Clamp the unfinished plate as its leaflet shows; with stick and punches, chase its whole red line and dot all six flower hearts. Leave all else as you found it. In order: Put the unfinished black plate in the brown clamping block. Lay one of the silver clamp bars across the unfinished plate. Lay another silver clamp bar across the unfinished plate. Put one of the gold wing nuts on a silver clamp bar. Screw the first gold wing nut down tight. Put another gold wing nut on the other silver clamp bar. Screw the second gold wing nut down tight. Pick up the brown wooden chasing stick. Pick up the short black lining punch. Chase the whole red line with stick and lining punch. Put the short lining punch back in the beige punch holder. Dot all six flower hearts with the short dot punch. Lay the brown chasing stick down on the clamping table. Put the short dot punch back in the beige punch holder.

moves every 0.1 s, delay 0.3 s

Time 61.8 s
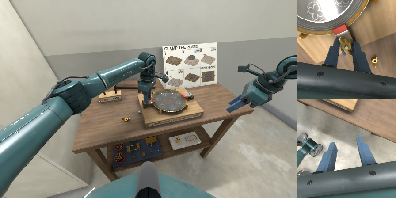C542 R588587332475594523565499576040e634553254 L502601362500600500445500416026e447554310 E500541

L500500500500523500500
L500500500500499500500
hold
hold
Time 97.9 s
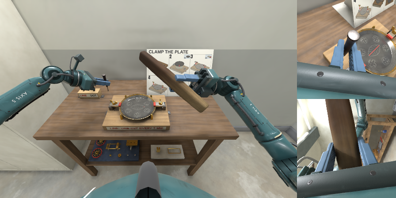C542 R522553327403483484480596521044e607590273 L457578367569551552560500420012e384567274 E500541

L530516481500519499500
L528519483500519499500
L526521484500519500500
L525522484500518500500
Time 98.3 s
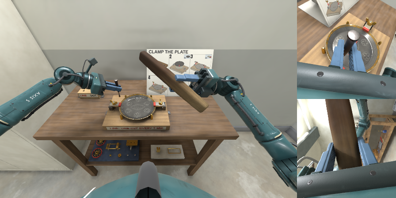C542 R522553327403483484480596521044e607590273 L472581358580551531536500407012e390572279 E500541

L521520486500516500500
L517517489500513500500
L510509493500508500500
hold
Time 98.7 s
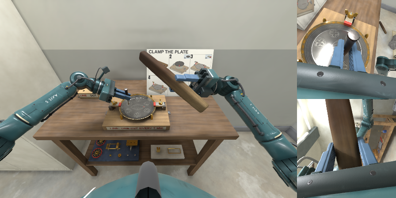C542 R522553327403483484480596521044e607590273 L483590351586550508509500400012e397577284 E500541

hold
hold
hold
hold
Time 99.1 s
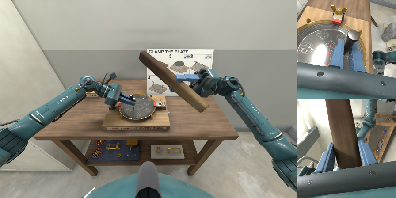C542 R522553327403483484480596521044e607590273 L486593349586550500500500400012e400578285 E500541

hold
L499500501
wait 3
R495500498 L508501504500500501500
R491500496500499500500 L516502509
L525503515500500502500
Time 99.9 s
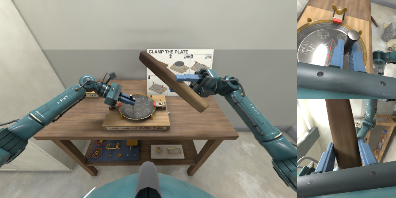C542 R522553327403483484480596521044e607590273 L486593349586550500500500400012e400578285 E500541

R498499499 L528505517500499503500
L527504516500499503500
L521504512500499503500
L511504507
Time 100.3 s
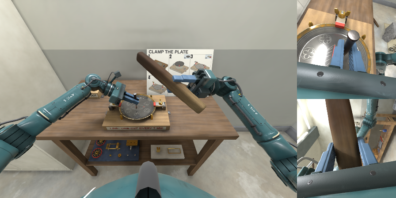C542 R520553326403484483480596521044e606591273 L494594354585552500500500400012e408578292 E500541

L504505503
L499505501
L499506500
R500500500 L500507499
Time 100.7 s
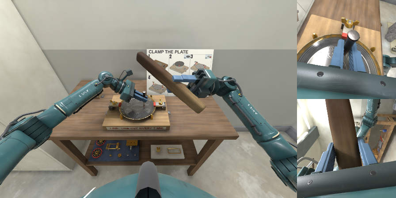C542 R520553326403484483480596521044e606591273 L501596358583555501501500400012e413577295 E500541

L500507499
hold
hold
hold
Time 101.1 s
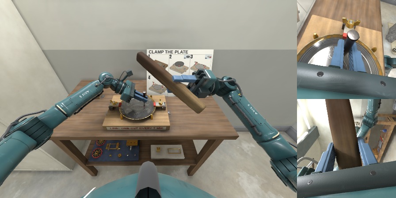C542 R520553326403484483480596521044e606591274 L501596358584554501501500400012e413577295 E500541

hold
R499499502
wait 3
R500499501
R500510501497500497500 L500508499
R500573502482500483500
R501619502471500474500
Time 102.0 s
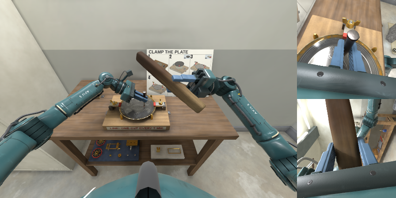C542 R520553326403484483480596521044e606591274 L501596358584554501501500400012e413577295 E500541

R501532501492500494500 L500504499
R499411499522500519500 L499500499
R496397497525500520500 L496498499
R495455496511500510500 L493498499
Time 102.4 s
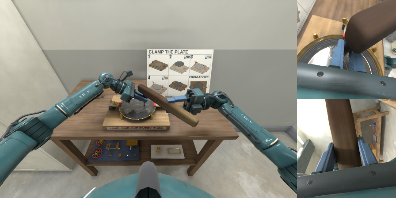C542 R519579327401498485498600499043e608592269 L501596358584554501501500400012e413577295 E500541

R496494499 L495503500
R498512499497500498500 L498509500
R499576501482500484500 L500508500
R500621502471500474500 L500507500
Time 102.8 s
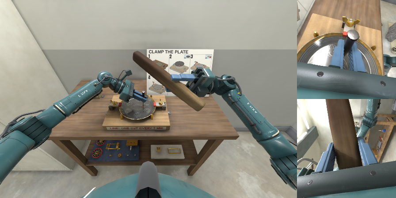C542 R518552326403484483481596521044e606590274 L499596358583555501501500400012e412577295 E500541

R501534501492500494500 L500504500
R500410500521500519500e489498516 L499500499
R496397497524500520500 L496498499
R494455496511500510500 L494498500
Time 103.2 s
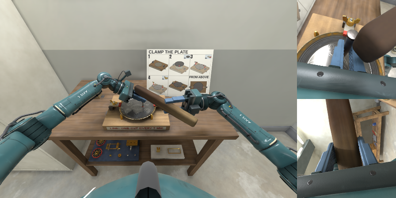C542 R517579326401498485498600500044e608592269 L499596358584554501501500400012e412577295 E500541

R496495499 L496503500
R498513500497500498500 L498508500
R499576501482500483500 L499508500
R500621502471500473500 L500507500
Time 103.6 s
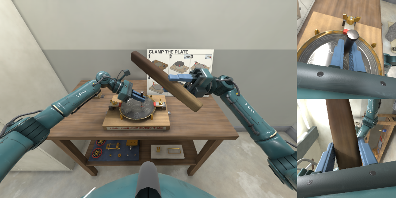C542 R516552325403484483480596521044e605591275 L497596358583555501501500400012e411577294 E500541

R501533501492500494500 L500504500
R499410500522500520500 L499500500
R496397497524500520500 L496498499
R495454496511500510500 L494498500
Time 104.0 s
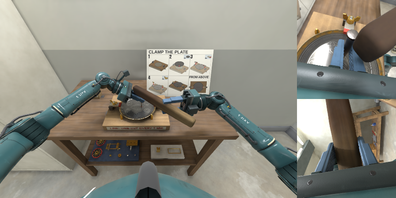C542 R516579326401498485498600499044e607592269 L497596358584554501501500400012e411577294 E500541

R496495499 L496503500
R498513500497500498500 L498508500
R499576501482500483500 L499508499
R500621501471500474500
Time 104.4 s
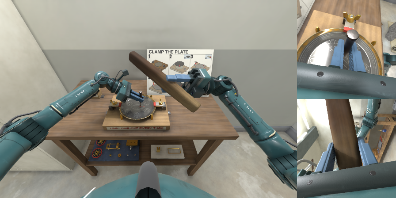C542 R514552325403484483480596521044e604591275 L496596358583555501501500400012e410577294 E500541

R501533501492500494500e502504493 L500504500
R500409500522500520500e488499516 L500500500
R500397498525500520500e488494521 L500499500
R501456497e493498510
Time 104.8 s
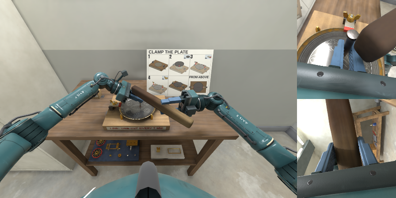C542 R514579325401498485498600499044e607593270 L495596358584554501501500400012e410577293 E500541

R501494500 L500499500
hold
hold
hold
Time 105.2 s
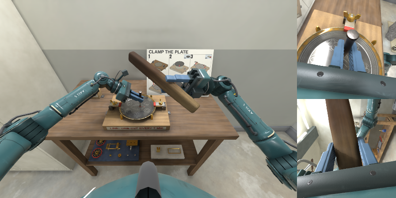C542 R514552325403484483481596521044e604591275 L496596358583555501501500400012e410577294 E500541

R499500499500502501500 L497498500501500499500
R497500498500503501500 L493498500501500498500
R497500498500503501500 L494503499
R499513500497501498500 L498509499500500499500
R500576502482500483500 L500508500
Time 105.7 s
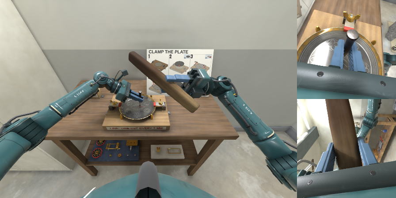C542 R514552324403483485481596521044e604592274 L495596358584554501501501400012e409577293 E500541

R500621502471500473500 L500506500
R501533500492500494500 L501502500
R500410499522500520500 L500498500
R497395498525500521500 L497497500
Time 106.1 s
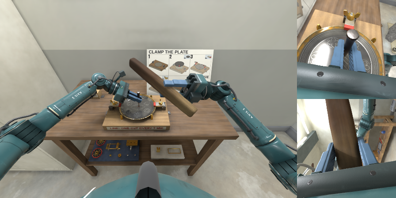C542 R513573325401497488496600505044e608592269 L493596358585552501501501400012e409578293 E500541

R495456497 L494497500
R496494499501500503500 L496503500
R498512499497500498500 L498508500
R499576501482500484500 L500508500
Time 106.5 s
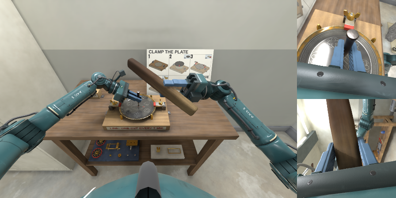C542 R513553324402484486482596521044e605591274 L493596358585553501501501400012e408577292 E500541

R501622502471501474500 L500506500
R501532501493500494500e503503493 L500503500499500501500
R500409500522500519500e487500516 L499499500
R497396497525500520500 L496497500
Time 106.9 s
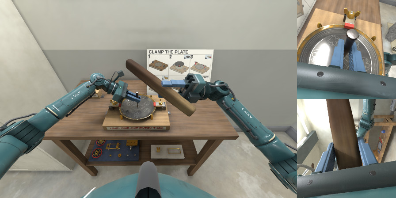C542 R511573324401496488496600504043e608592269 L492596358585552501501501400012e408578292 E500541

R496455496511500510500 L494497500
R497495499 L496503500
R498513500497500498500 L498508500
R498576501482500483500 L500507500
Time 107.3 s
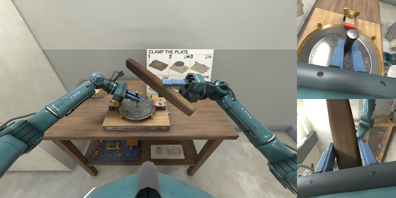C542 R511553323402485486482596521044e604592274 L491596358585553501501500400012e408577292 E500541

R500621502471500474500
R501533501492500494500 L500503500
R500410500521500519500 L499498500
R497396497525500520500 L496497500
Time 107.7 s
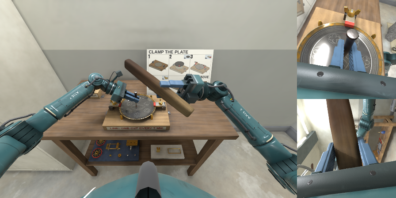C542 R510573324401497488496600505043e607593270 L490596358585552501501501400012e408578292 E500541

R496456496511500510500 L494497500
R496494499 L496503500
R498512500497500498500 L499508499
R499576502482500483500 L500508499
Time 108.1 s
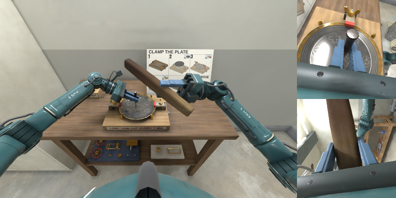C542 R510553323402485486482596521043e604592275 L489596358585553501501500400012e407577291 E500541

R500622502471500474500 L500506500
R501533501492500494500 L500503500
R500409499522500520500e488500515 L500499500
R500396497525500520500e487497519 L500498499
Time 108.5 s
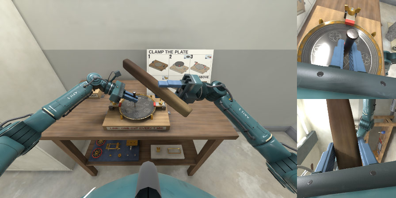C542 R509573324401497488496600505043e607593270 L488596358585552501501501400012e407578291 E500541

R501456497 L500498500
R501494501501500503500
hold
hold
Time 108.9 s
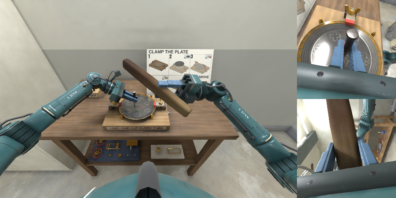C542 R509553323402485486482596521043e604592275 L488596358585553501501500400012e407577291 E500541

hold
hold
R500500499
hold
hold
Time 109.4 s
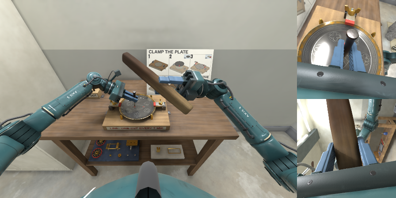C542 R509553323402483486480596521043e603592275 L488596358585553501501500400012e406577291 E500541

hold
R495499503500503501500 L497498500
R491499505499505501500 L494498500500500499500
R492499504 L495503500
R497512502497501498500 L498510499
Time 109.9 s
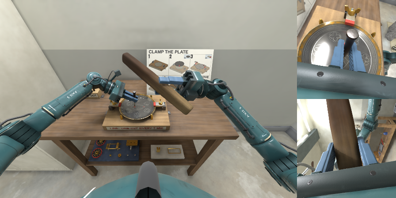C542 R508553323402483488480596521043e603593274 L488596358585553501501500400012e406577291 E500541

R499576502482501484500 L500509499
R501622501471501474500 L500506499
R501534501492500493500 L500502500
R499409500522500519500 L500498500
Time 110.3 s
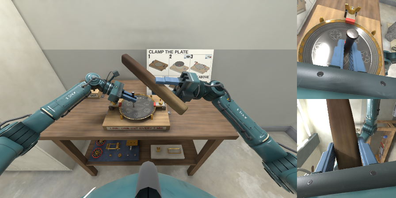C542 R506564325401490492489599512043e604593273 L487596358586552501501501400012e406578291 E500541

R497395498525500521500 L497497499
R496455497511500510500 L494497499
R497494500 L495504500
R498512501497500499500 L498509500
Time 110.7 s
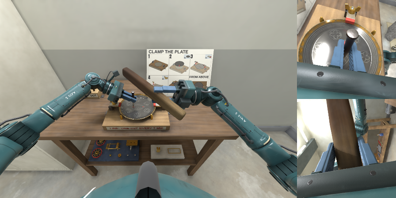C542 R506554325402485491483597520044e603592275 L486596358585552501501500400012e406577291 E500541

R499576502482500484500 L500508500
R501622502471500473500e514503481 L500506500
R501533500492500493500 L501503500
R499409500522500520500 L500498500
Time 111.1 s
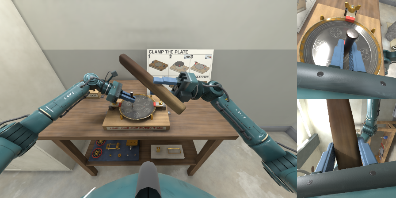C542 R504564325401490493490599511043e604593273 L485596358586551501501501400012e405578290 E500541

R497395498525500521500 L497497500
R496456498511500510500 L494497500
R497494500 L495503500
R498512501497500498500 L498508500
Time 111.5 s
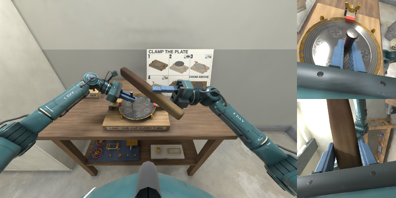C542 R504554325402484491483597520043e602593276 L485596358585552501501500400012e405577290 E500541

R499575502482500483500 L500508500
R501622502471500474500 L500506500
R502533500492500494500 L500502500
R500410499522500520500 L500499500
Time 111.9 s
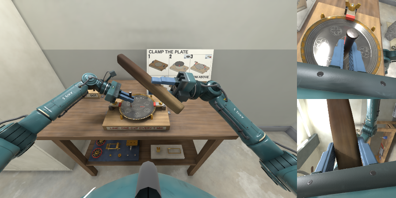C542 R503564325401491492490599512043e603593274 L483596358586552501501501400012e404578290 E500541

R499397498525500520500 L500498500
R501456498
R501494500501500503500
L500499500
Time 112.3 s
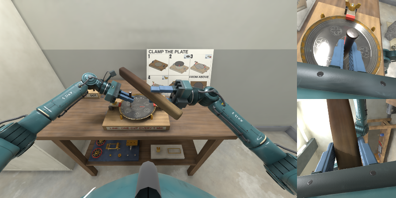C542 R503554325402484491483596520044e602592276 L483596358585552501501500400012e404577290 E500541

hold
L499497500
L498487503
L495476507500498500500
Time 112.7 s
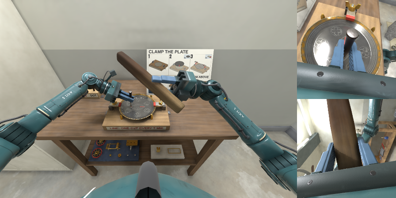C542 R503553324402482491480596521043e601593276 L483596358585552501501500400012e404577290 E500541

L492476514500492500500
L488481519500486499500
L485487523500483499500
L483489526500482500500
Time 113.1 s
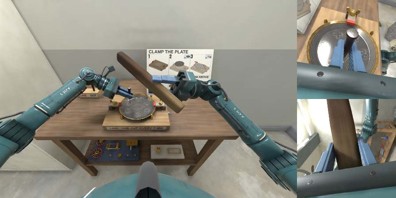C542 R503553324402482491480596521043e601593276 L481588361585552505506500400012e403574291 E500541

L482491528500481500500e491490498
L482491528500481500500
L483491524501484500500
R500499500 L487493519501488500500
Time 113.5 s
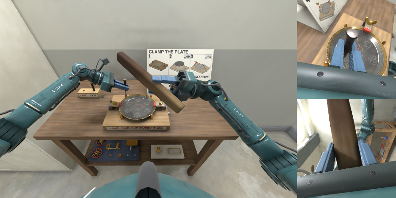C542 R503553324402482491480596521043e601593276 L475583371581552526531500405012e400571289 E500541

L492496511500493500500
L496498504500497500500
L499500500
hold
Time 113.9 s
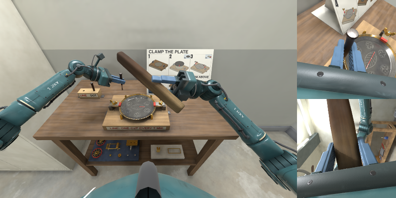C542 R503553324402482491480596521043e601593276 L469581379576552540547500412012e398568289 E500541

hold
hold
hold
L501500499
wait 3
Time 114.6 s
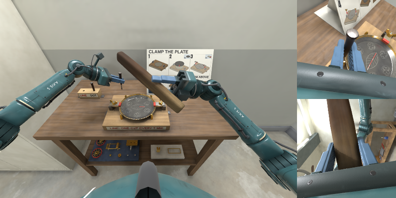C542 R503553325402482491480596521043e601593276 L469581379575552541548500412012e398568289 E500541

R505502501500500500500 L507500494500504499500
R509504501499501499500 L516501487500509499500
R512504501 L524502480501513498500
R512504501499501500500 L528502476501515498500
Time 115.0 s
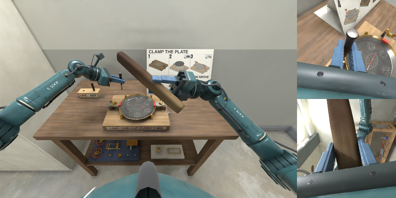C542 R504553325402482491481596521043e602593276 L470581378576551539546500411012e398569289 E500541

R511505501499501500500 L529503475501516497500
R511505501499501500500 L529503475500517497500
R511505501499501500500 L528503476500517497500
R511505502499501500500e504502493 L527506477501516498500
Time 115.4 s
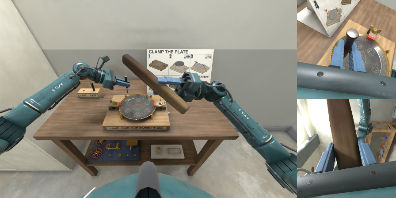C542 R509555325402483493482596519043e605593273 L481582369584549524527500404012e401571290 E500541

R511505501499501499500e504502493 L528513481501513498500
R510506501499501499500 L530521485500509499500
R509507501499501500500 L525524492
R509508502499501500500 L519524497500501500500
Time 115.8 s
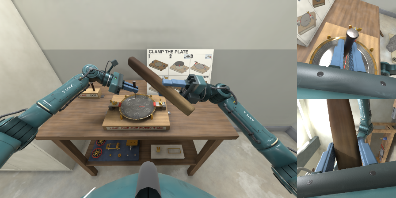C542 R514557326401484495483597518043e607593270 L493585360589546505505501400012e407575293 E500541

R509511501498501499500 L510517499
R508514500497501497500 L504511500
R507520500495501495500 L500508500
R506527501493500493500 L499507500
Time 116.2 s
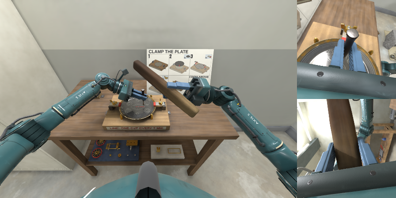C542 R517561326401485497485598516043e609593267 L501594358589545501501500400012e412579293 E500541

R504531501492500493500
R502528501493500494500
R500518500496500496500
R500506500
